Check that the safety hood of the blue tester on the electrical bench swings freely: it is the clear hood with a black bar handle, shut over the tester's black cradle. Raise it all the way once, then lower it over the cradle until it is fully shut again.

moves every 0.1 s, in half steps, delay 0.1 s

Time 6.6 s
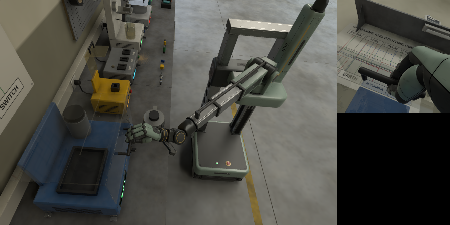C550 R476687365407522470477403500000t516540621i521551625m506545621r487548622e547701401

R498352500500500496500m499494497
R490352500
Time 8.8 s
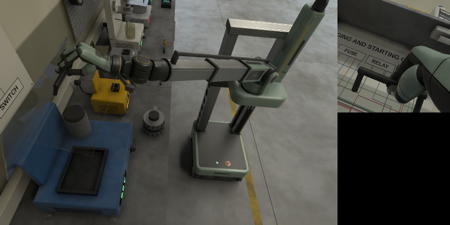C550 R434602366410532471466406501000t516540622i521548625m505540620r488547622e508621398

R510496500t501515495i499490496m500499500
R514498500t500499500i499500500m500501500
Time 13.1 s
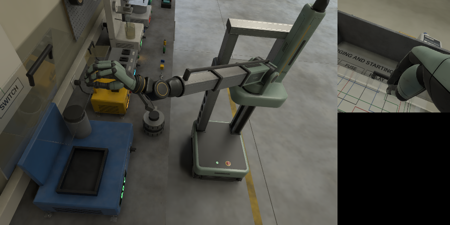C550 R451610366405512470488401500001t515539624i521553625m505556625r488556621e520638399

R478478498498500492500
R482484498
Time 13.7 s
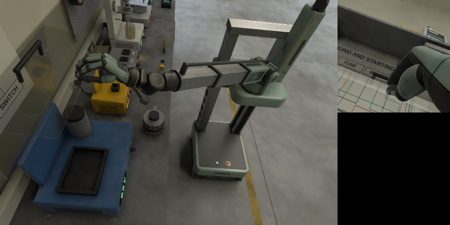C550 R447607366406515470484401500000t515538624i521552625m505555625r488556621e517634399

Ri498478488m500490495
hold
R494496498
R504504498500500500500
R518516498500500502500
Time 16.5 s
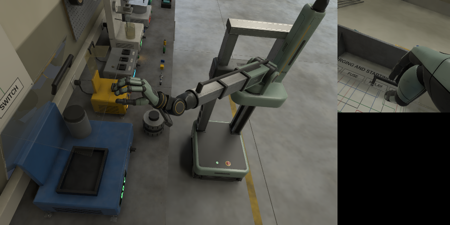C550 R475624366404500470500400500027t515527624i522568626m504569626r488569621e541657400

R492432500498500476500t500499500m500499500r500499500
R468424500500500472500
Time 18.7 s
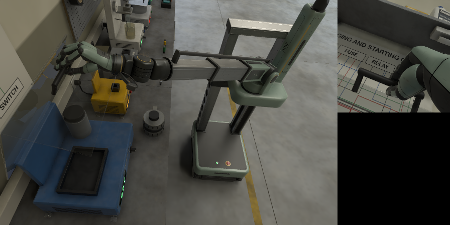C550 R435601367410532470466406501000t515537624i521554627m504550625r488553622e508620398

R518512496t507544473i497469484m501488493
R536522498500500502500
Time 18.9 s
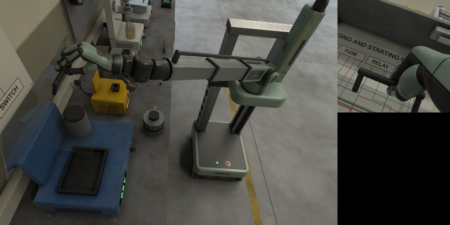C550 R435602367410532470466406501000t515540623i521552626m504546622r488549622e508620398

R562540496t506539476i496470484
R580556496500500504500
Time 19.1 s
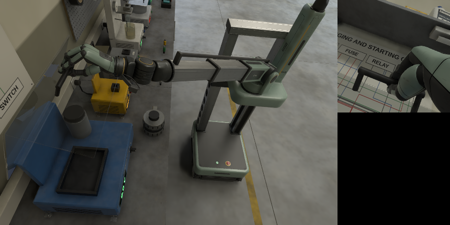C550 R437604367410532470466406501000t516541623i521553626m505545622r488547621e510622398

R594574496502500504500
R600590496502500504500
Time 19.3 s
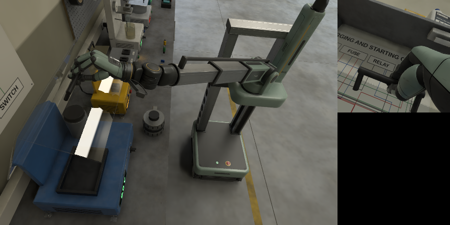C550 R446611366409530470468405502000t516541623i522553626m505545622r488547621e519630399

R600602496502500504500
R596608496502500504500
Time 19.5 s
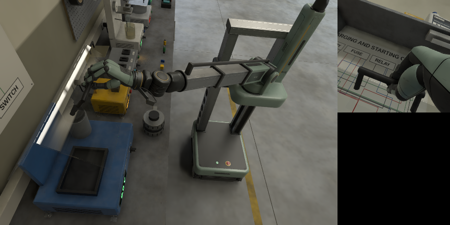C550 R454619366409529470469405501000t516541623i522552626m505544622r488547621e527638399

R588614496502500504500
R580618496502500504500
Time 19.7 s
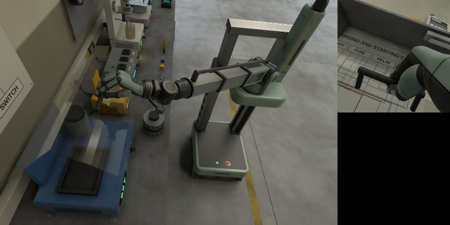C550 R461628366409528471471404501000t516541623i522552626m505544622r488547621e534647399

R572624498502500504500
R564628498502500504500
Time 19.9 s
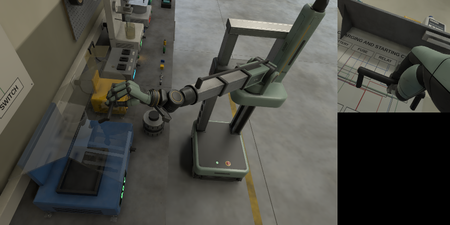C550 R467639366408526471472404501000t515541623i522552626m505544622r488547621e539657400

R556630498502500504500
R550632498
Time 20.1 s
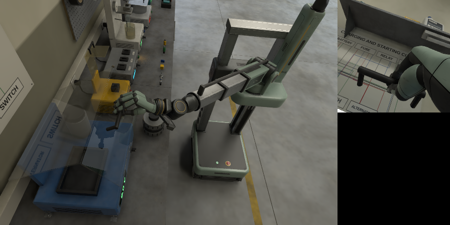C550 R471650366408525471474404501000t516541623i522551626m505544622r488547621e543667400

R540634498502498504500
R532636498
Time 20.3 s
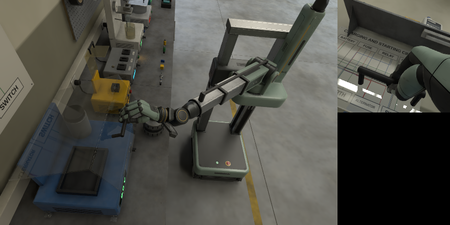C550 R474661366407524471475403501000t516542623i522551626m505544622r488547621e546678400

R524628498502500504500
R518616498
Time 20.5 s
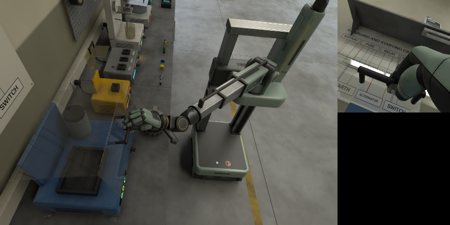C550 R475670366407523470476403501000t516541623i522551626m505544622r488547621e547683401

R512598498500500502500
R510580498
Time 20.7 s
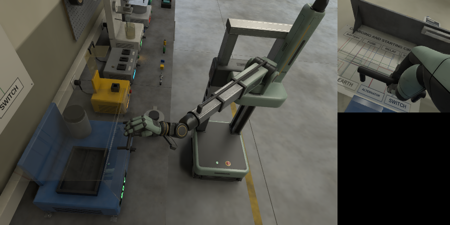C550 R476679366407522471477403501000t516542623i522551626m505544622r488547621e547693401

R508564500
R508550500502500500500
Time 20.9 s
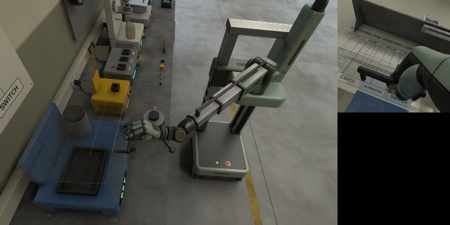C550 R475686366407521470478403502000t516542623i522551626m505544622r488547621e547699401

R508538498
R510528498
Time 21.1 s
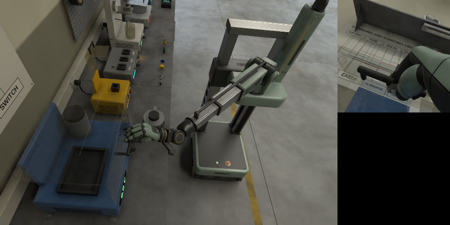C550 R475691366407521470478402501000t516542623i522551626m505544622r488547621e546705400

R510522498502500500500
R510516498
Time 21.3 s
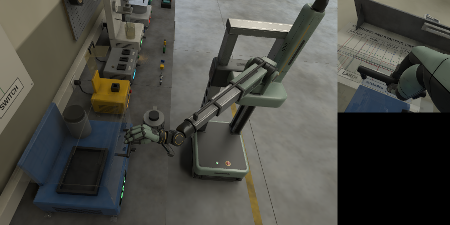C550 R474693366407521470478402501000t516542623i522551626m505544622r488547621e546707400

R510514498
R512514498
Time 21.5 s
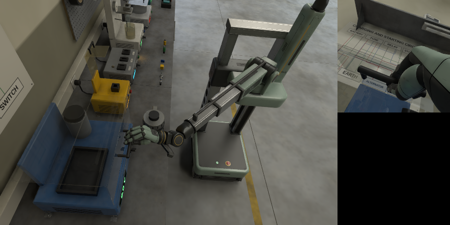C550 R474694366407520470478402501000t516543623i522551626m505544622r488547621e545708400

R510516498t506538476i496470483
R510518498
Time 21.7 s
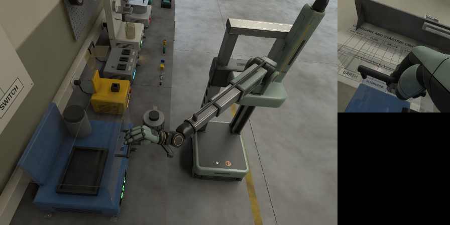C550 R474695366407520470478402502000t516544622i522553626m505544622r488547621e545708400

R510516498
hold
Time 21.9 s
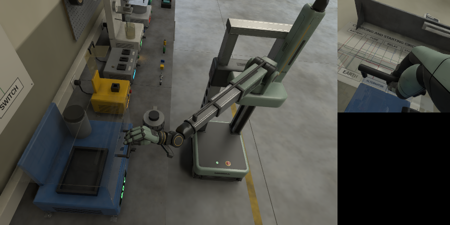C550 R474695366407520470478402502000t517547622i522555627m505544621r488547621e545709400

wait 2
R512504496t502518490i498482493m500497498
R512500496t500499500i500499500m500500501
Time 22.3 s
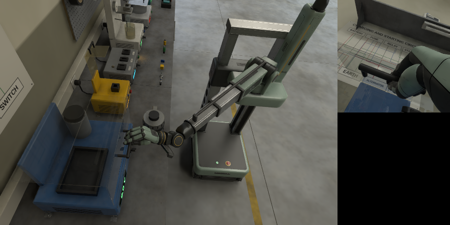C550 R474695366407521470478403502000t517547621i522555627m505544621r488547621e545709400

R512498496i499500500m500501500r500501500
R512498496t499500500i499499500m500501500
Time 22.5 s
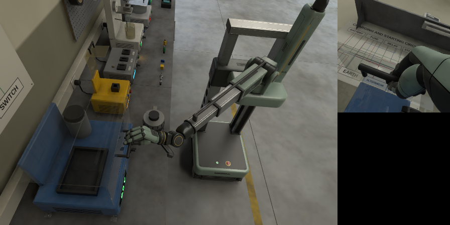C550 R474695366407521470477403502000t517546622i524557627m506544622r488547621e545708400

R514498498t499500500i499497499m500502500r500502500
R520496500i499498499m500502500r500502500
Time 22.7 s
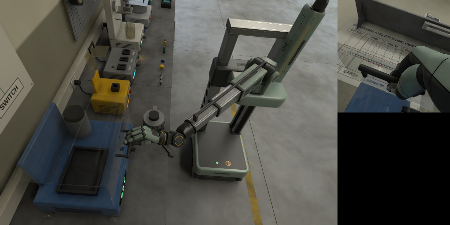C550 R475695366407521470477403501000t517544622i523561628m506545622r488547621e546708401

R532494504t499496499i499502498m500507500r500506500
R548490510t498488501i499507498m500514502r500512501
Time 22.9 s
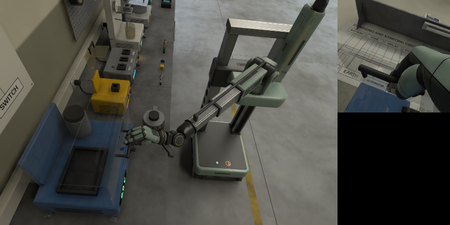C550 R475695366407521470477403501000t517543623i522562628m505546622r488549621e547708401

R572482520t497481501i499509495m500516502r500516501
R590472526t498478501i499514495m499519499r499517500
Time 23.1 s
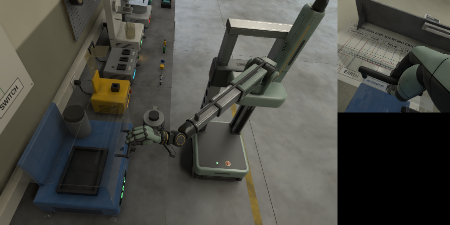C550 R478695367407521470477403501012t516537623i522565627m506561626r487558623e551707403

R606460532t499485501i499511497m498518497r501511498
R604450534t500489501i500508501m498514500r500513499
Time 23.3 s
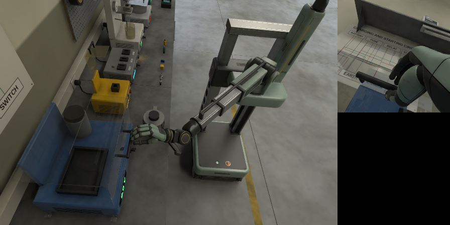C550 R487692369407521470478403501033t515523624i521573623m505569624r487568622e559705406

R592444532t501491500i500505502m499507501r500511500
R578444528t501490500i500506502m500505501r500511500
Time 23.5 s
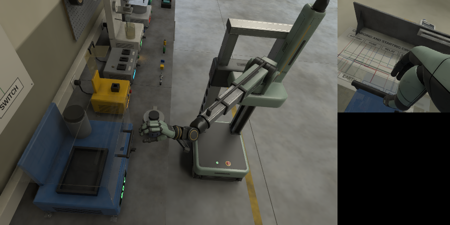C550 R496688372407521470478402501047t514517624i521578624m504580624r488575622e568701409

R558454520i500506501r500508500
R540462514t500496500
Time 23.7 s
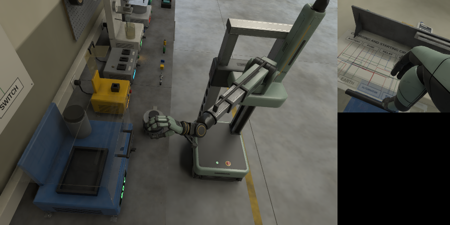C550 R502683375407521470478402501056t515511624i521581625m504582625r487582622e573697411

R524478506t500499500
hold
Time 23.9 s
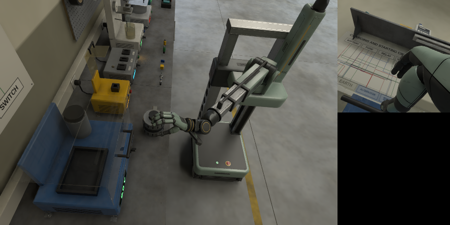C550 R505681376407521470478403501060t515509624i521584625m504583625r488585622e574696412

hold
hold
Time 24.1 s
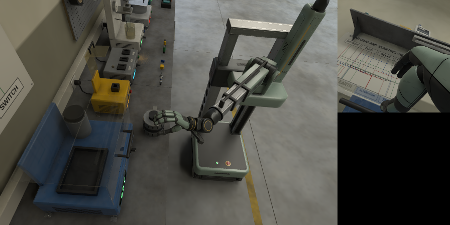C550 R506680376407521470478402501060t515509624i521584625m504584625r487585622e576695413

R500500500
hold
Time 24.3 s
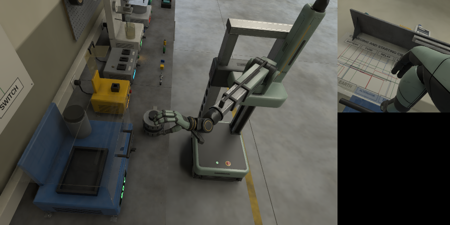C550 R506680376407521470478402501060t515509624i521585625m504584625r487585622e576695413

hold
hold
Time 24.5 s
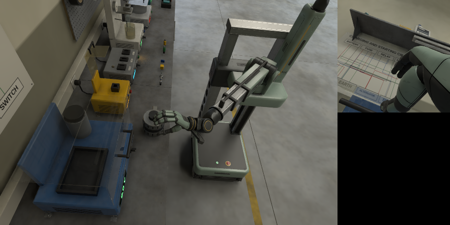C550 R506680376407521470478402501060t515509624i521585625m504584625r487585622e576695413

hold
hold
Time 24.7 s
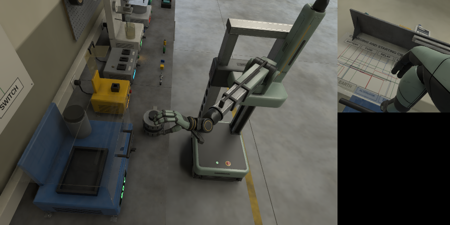C550 R506680376407521470478402501060t515509624i521585625m504584625r487585622e576695413

hold
hold
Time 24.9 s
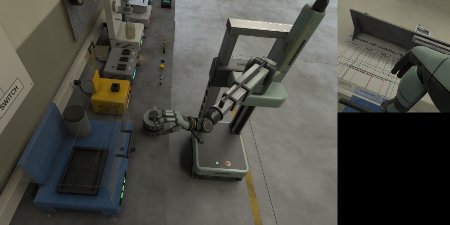C550 R506680376407521470478402501060t515509624i521585625m504584625r487585622e576695413

done
